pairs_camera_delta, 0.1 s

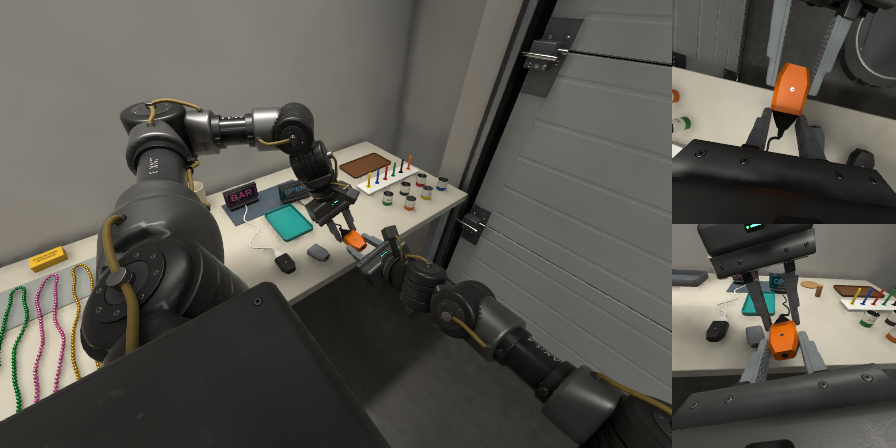R 56 50 672, -49 -30 82, 77 -59 25, 39. L 23 20 704, 36 73 59, -77 59 -26, 34. Camera 1372, 0 -75 -66

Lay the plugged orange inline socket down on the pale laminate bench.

R: position x=+2 y=+1 z=-1 rotation rx=+0.0 ry=-0.1 rz=-0.1 grip=+17 | L: position x=+1 y=+0 z=-1 rotation rx=+0.2 ry=-0.1 rz=-0.1 grip=-34
